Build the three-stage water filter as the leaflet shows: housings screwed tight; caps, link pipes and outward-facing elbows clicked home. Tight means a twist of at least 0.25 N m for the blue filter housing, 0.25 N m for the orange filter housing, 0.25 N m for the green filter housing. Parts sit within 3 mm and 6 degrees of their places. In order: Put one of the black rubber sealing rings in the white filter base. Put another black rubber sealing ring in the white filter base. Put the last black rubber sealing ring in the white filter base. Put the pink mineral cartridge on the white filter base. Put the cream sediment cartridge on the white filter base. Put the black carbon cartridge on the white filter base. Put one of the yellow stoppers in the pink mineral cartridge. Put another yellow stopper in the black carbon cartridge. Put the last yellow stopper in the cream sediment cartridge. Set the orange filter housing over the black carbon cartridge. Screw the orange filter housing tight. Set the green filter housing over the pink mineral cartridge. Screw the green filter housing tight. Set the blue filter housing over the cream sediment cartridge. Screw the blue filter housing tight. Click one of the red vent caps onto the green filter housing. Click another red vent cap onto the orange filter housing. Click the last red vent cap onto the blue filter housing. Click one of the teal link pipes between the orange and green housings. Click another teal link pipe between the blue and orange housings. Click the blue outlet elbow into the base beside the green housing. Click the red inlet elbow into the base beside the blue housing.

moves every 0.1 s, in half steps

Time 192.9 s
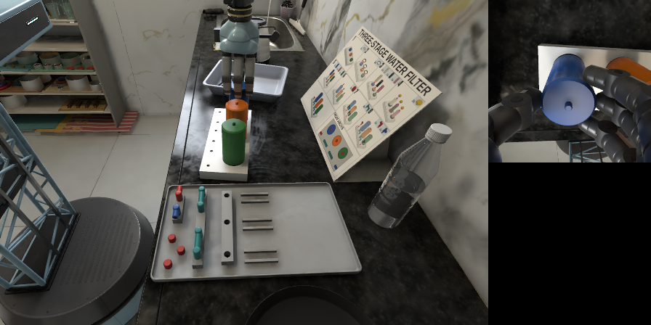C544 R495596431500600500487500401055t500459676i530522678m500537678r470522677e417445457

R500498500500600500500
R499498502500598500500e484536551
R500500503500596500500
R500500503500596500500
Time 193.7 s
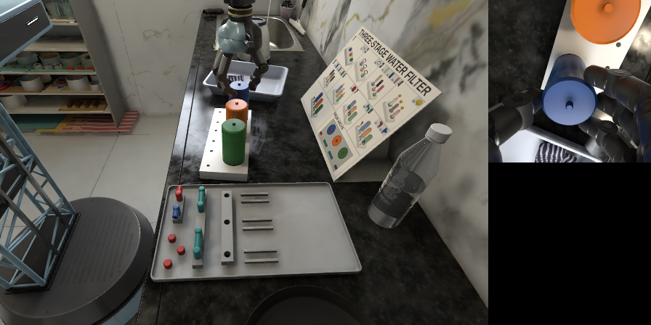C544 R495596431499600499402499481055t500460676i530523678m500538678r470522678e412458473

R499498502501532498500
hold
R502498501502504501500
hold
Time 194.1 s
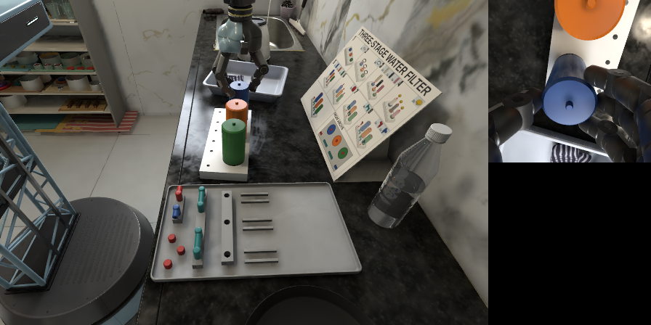C544 R495596431500600499400500492055t500460676i530523678m500538678r470522678e412459475

hold
R499496502500496500500t500508499
R499494502500494500500t500503500i500498500m500497500r500498500
R499490502500494500500t500499500i500501500m500501500r500501500
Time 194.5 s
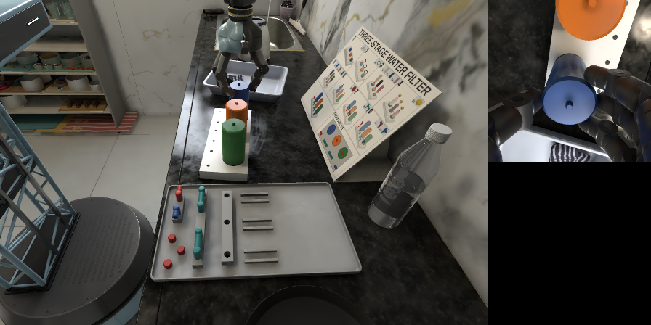C544 R495596431499600499400499491056t500459676i530524679m500539678r470523678e412459475

R499486502500494500500
R500480500500490500500m500501500r500501500
R500478500500482500500t500499500i500500499m500501500r500501500e493486496
R498484499500458500500t500498500i500501499m500502500r500503500e497480487
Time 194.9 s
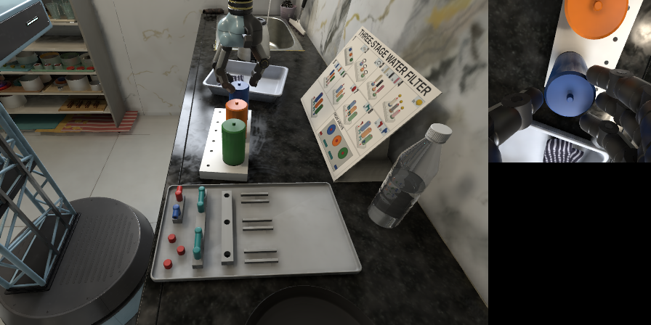C544 R495592432500600499402500481058t500458676i530526678m500540678r470524678e410456474

R498494499500432500500t500494500i500506499m500506500r500508500e504474477
R500500497500412500500t500491500i500513500m500509500r500515500
R500500497500404500500t500493500i500515500m500507500r500516500
R500498497497402500500t500496500i500513500m500503500r500513500
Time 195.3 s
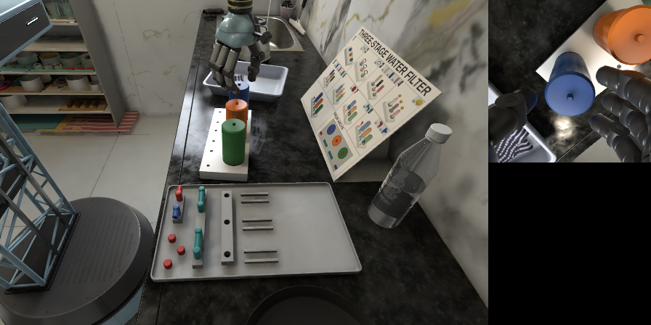C544 R495592431500600499431500428073t500451676i530538678m500548678r470539678e412450467

R500500497497402500500t500499500m500499500
R501500498500402500500t500501500m500498500e512470458
R501500498500402500500t500502500m500497500
R501498498500400500500t500503500r500501500
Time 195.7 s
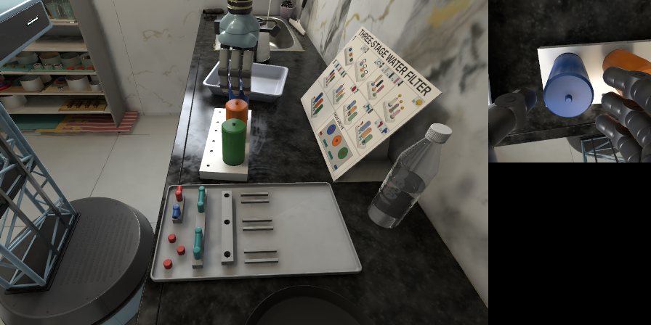C544 R495592431501600499492499400071t500452676i530544678m500546678r470543678e414444459

R501498498500400500500
R501500498500400500500
R501500498500398500500
R500500500500396500500
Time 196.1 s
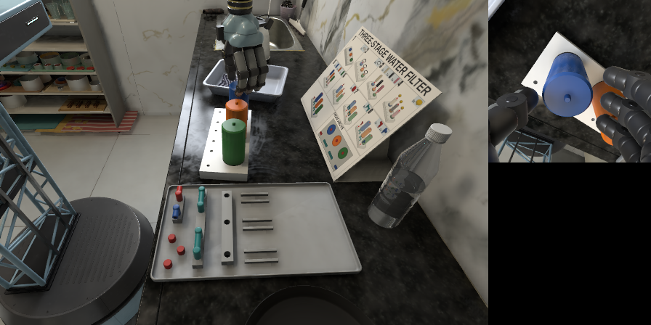C544 R495592431501600500560499420068t500453676i530544678m500545679r470544678e417438448

R503498500500394500500e514480449
R500500500500392500500
R502500501500390500500
R500498500500388500500
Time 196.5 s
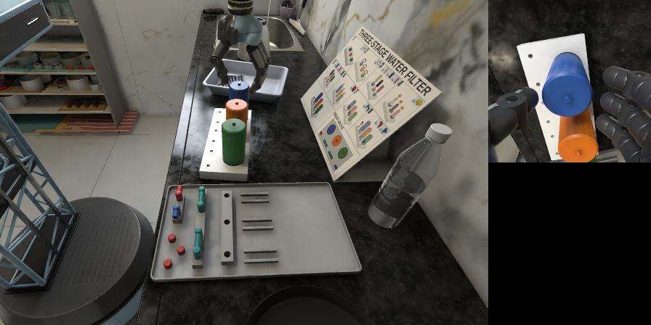C544 R495592431501600501599499484068t500453676i530544678m500545679r470544678e420434437

R501498498500388500500
R500498503500390500500
R500500503499390502500
R499502502498388499500
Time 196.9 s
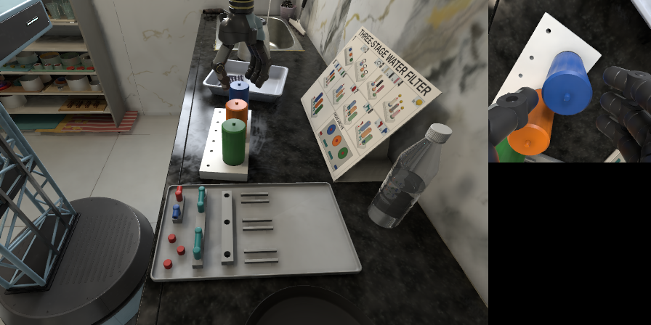C544 R496592431500600501587500550068t500453676i530544678m500545678r470544678e423432425

R500500500500384500500e515496450
R499500502500384500500
R499500502499384502500
R499500502500384500500
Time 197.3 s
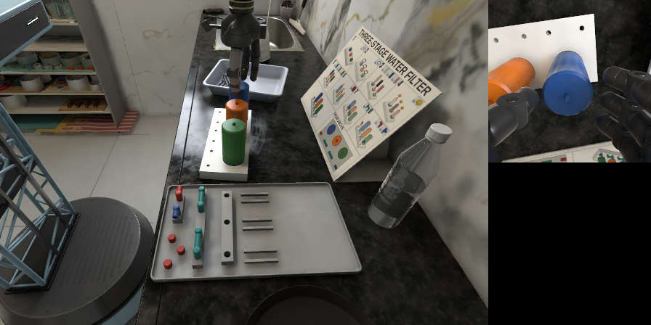C544 R495592432499600500513500599068t500453676i530544678m500545679r470544678e426431415

R498498499500384500500
R498500499500384500500
R497500500500384500500
R497500500500384500500e514506449
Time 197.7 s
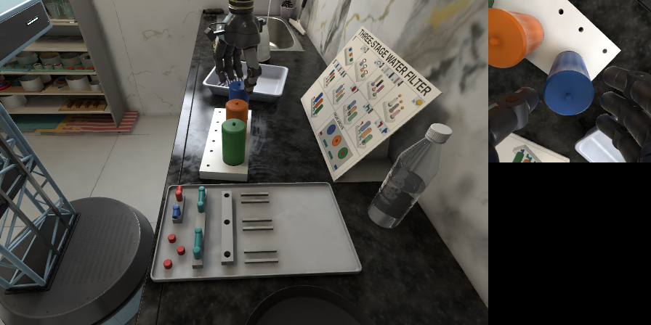C544 R495592432499600500436500577068t500453676i530544678m500545679r470544678e429432403

R498500499500384500500
R498502499499386502500
R498502499499390502500
R498508499500400500500
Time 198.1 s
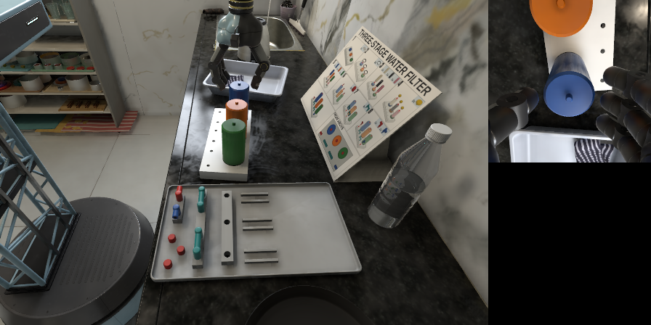C544 R495592432499600499400499509068t500453676i530544678m500545679r470544678e432434393

R498514499500412500500
R498520499500434500500
R500520500500456500500
R500512500502478501500
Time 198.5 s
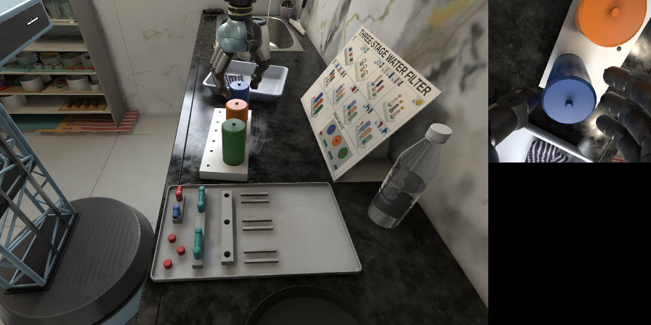C544 R495596432500600499406499467068t500453676i530544678m500545679r470544678e435437386

hold
hold
hold
Rt500502500i500498500m500498500r500498500
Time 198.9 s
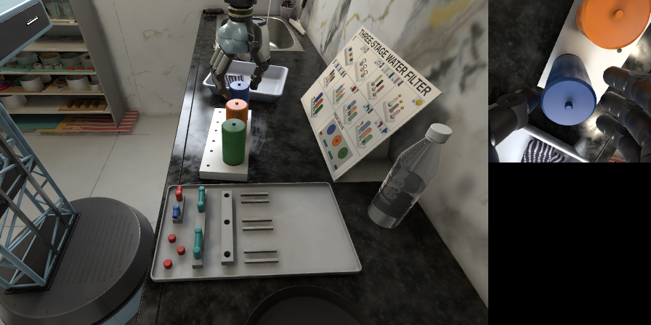C544 R495596431499600499406499466068t500453676i530544678m500545679r470544678e436438385

Rt500505500i500495500m500495500r500495500
Rm500495500
Rt500505500i500495500m500495500r500495500
Rt500505500i500495500m500494500r500495500
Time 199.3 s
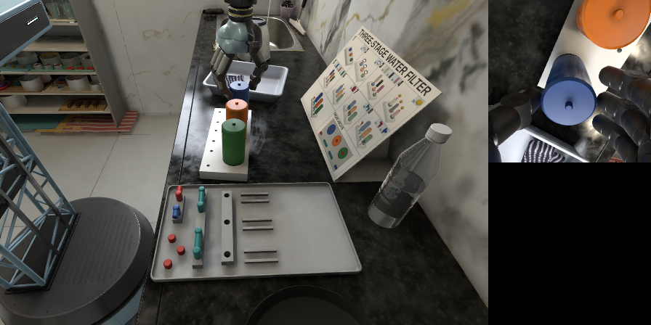C544 R495596431499600499406499466059t500458676i530539678m500540679r470539678e436438385

Rt500501500i500495500m500494500r500495500
Ri500495500m500499500r500495500
Ri500495500r500495500
Ri500495500r500495500
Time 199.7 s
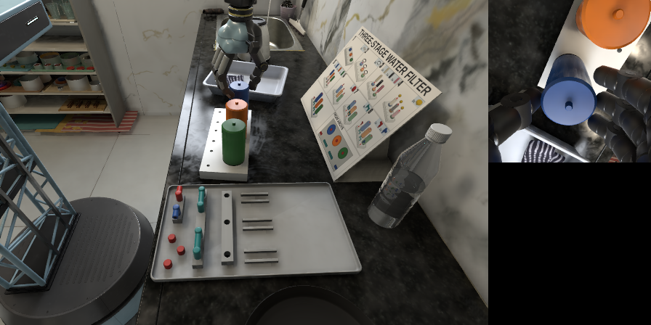C544 R495596431499600499406499466058t500458676i530533678m500539679r470533678e436438385

Ri500495500m500499499r500495500
Ri500495500r500495500
Ri500495500r500495500
Ri500495500r500495500
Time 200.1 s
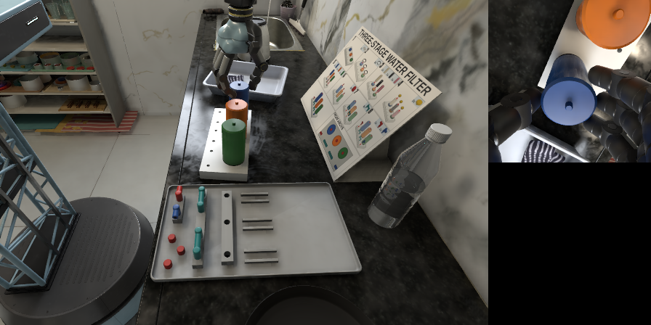C544 R495596431499600499406499466058t500458676i530527678m500539678r470527678e436438385

Ri500495500r500495500
Ri500495500r500495500
Ri500499500r500495500
Rt500502500r500500499
Rt500506499i500498499m500498500r500499499
Rt500509498i500496498m500496499r500498499
Rt500511498i500494498m500494499r500496499
R497500500500502500500r500495499
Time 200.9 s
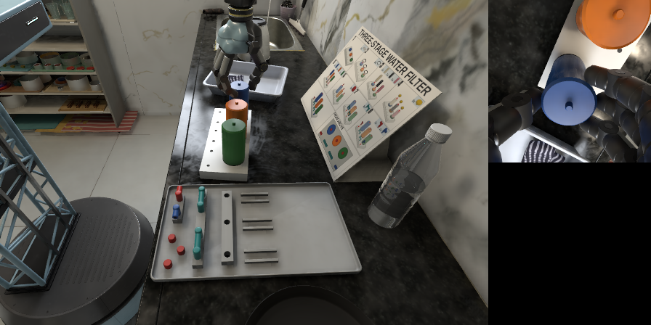C544 R495596431499600499406499466056t500459676i530523678m500538678r470523678e436438385

R499500502500516500500
R500500500500532500500e492490525
R500500500500556500500
R500500503498576499500
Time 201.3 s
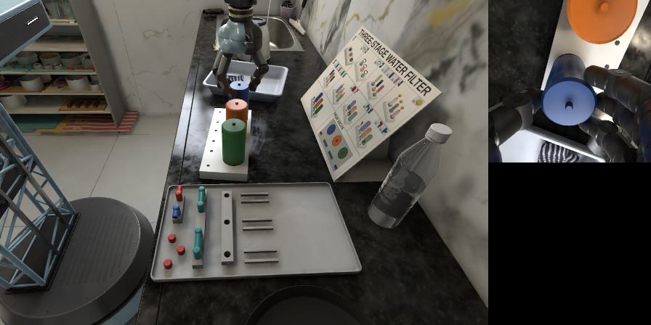C544 R495596431499600500402499480055t500459676i530523678m500538678r470523678e435437389

R502500501500596500500
R503500503501610498500
R503500503501616498500
R504500501500616500500
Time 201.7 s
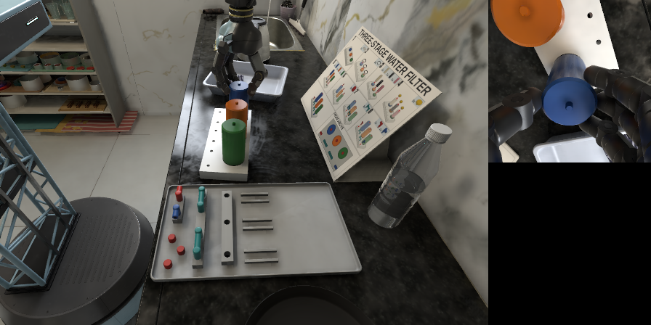C544 R495596431499600500417499556055t500459676i530523678m500538678r470522678e433435399

R504500501500616500500
R506500502500618500500
R506500502500618500500e483496564
R506500502500616500500
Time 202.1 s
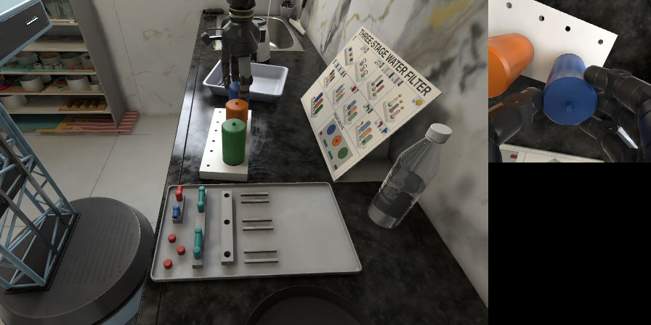C544 R495596431499600501484499599055t500460676i530523678m500538678r470522678e430434410

R507500501498616499500
R507498501498616499500
R506498499501618498500
R506500499501618498500
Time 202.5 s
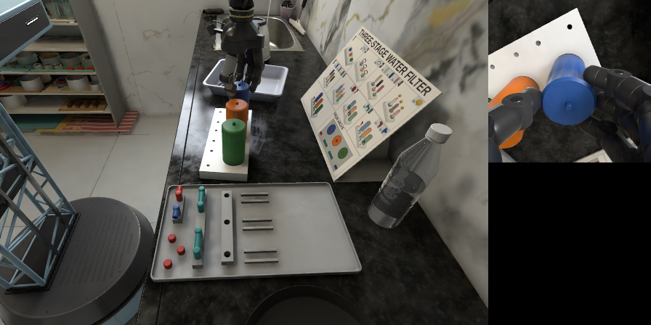C544 R495596432499600501553500585055t500459676i530523678m500537678r470522678e427434421

R504500498501616498500
R504498498500616500500e480510564
R504498498500614500500
R503500497500612500500
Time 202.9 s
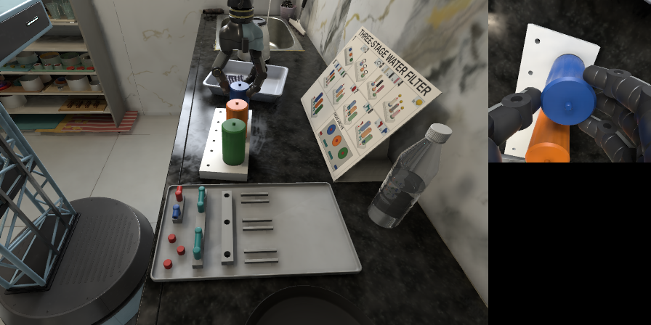C544 R496597431500600501600500510055t500459676i530522678m500537678r470522678e424436433

R501498498501612498500
R501498498500612500500
R501500498500610500500
R500500497498606499500e480524564
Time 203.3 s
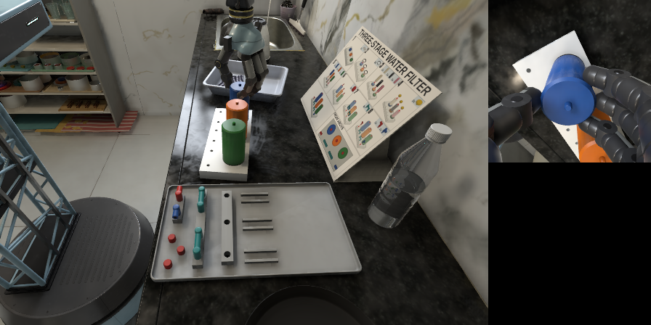C544 R495597431500600501578500437055t500459676i530522677m500537678r470522678e421439444

R498498499498604499500t500511498i500497499
R500498500500604500500
R500498500500602500500
R498500499500602500500e482530556
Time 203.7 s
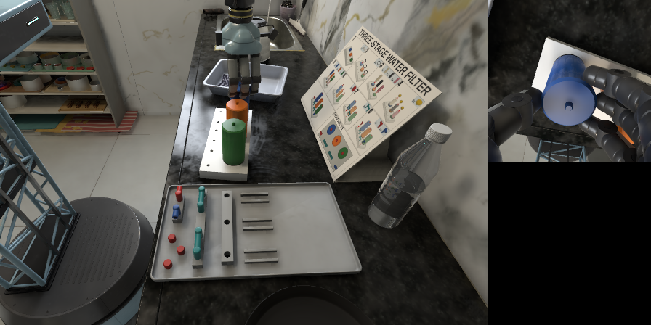C544 R495597431500600500516500401055t500459676i530523678m500538678r470522678e418444455

R500500500500600500500
R500498500500600500500
R500498500500598500500e485534547
R499498502501598498500
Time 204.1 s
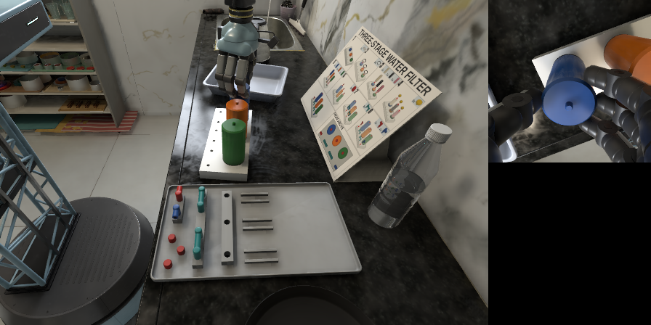C544 R495597431500600499448499414055t500460676i530523678m500538678r470522678e415451465

R499498502501596498500
R499498502500594500500e487534541
R499498502500588500500
R499498502500576500500
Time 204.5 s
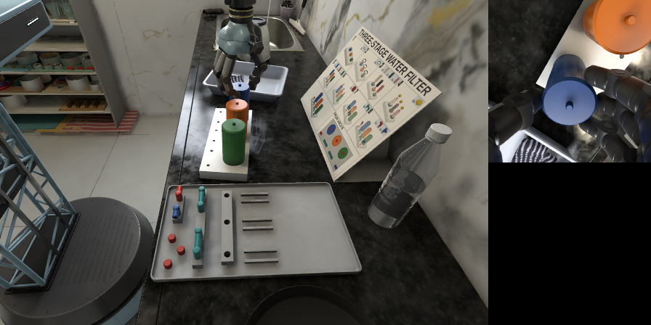C544 R495597431500600499407499464055t500460676i530523678m500538678r470522678e413458473

R499498502503554500500e493520521
R499498502500534500500
R499498502500516500500
hold
